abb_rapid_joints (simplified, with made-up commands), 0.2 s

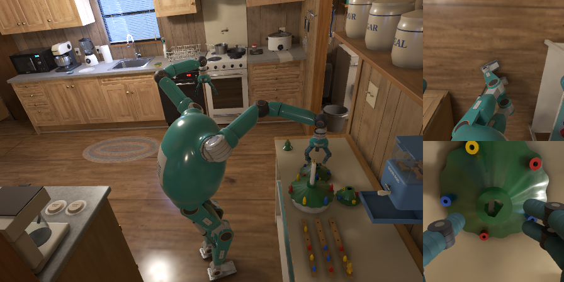R joints 132 -1 127 80 73 80 -6, 571 -295 100, 0 0 -100, -76 65 0, 55, tips 0 -37 146, 12 36 147, -12 36 147. L joints 76 146 -54 111 -52 93 -32, 237 525 270, 0 0 -100, 89 -46 0, 126, tips 0 75 145, 12 -74 147, -12 -74 147. Torso joints 436. Base. Camera -233 -1244 1000, 22 82 -53, 94 -32 -12
T_ROB_R: MoveAbsJ [131.9,-1.0,126.7,80.2,72.6,79.7,-6.2], v10, fine, tool0;
T_ROB_R: g_MoveTo 55.4;
T_ROB_R: Set_thumb [0.0,-36.7,145.6];
T_ROB_R: Set_index [11.5,35.9,146.8];
T_ROB_R: Set_middle [-11.5,35.7,146.8];
T_ROB_L: MoveAbsJ [76.0,145.7,-54.3,111.0,-52.4,93.0,-32.0], v10, fine, tool0;
T_ROB_L: g_MoveTo 126.1;
T_ROB_L: Set_thumb [0.0,75.1,145.4];
T_ROB_L: Set_index [11.5,-74.0,146.6];
T_ROB_L: Set_middle [-11.5,-74.0,146.6];
Set_torso [435.6];
Set_base [0.0,0.0,0.0];

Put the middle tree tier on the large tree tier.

T_ROB_R: MoveAbsJ [131.3,-1.1,126.9,80.3,73.1,79.0,-6.3], v20, fine, tool0;
T_ROB_R: g_MoveTo 46.1;
T_ROB_R: Set_thumb [0.0,-31.7,145.6];
T_ROB_R: Set_index [11.5,30.9,146.8];
T_ROB_R: Set_middle [-11.5,30.7,146.8];
T_ROB_L: MoveAbsJ [75.9,145.7,-54.3,111.0,-52.4,93.0,-32.0], v10, fine, tool0;
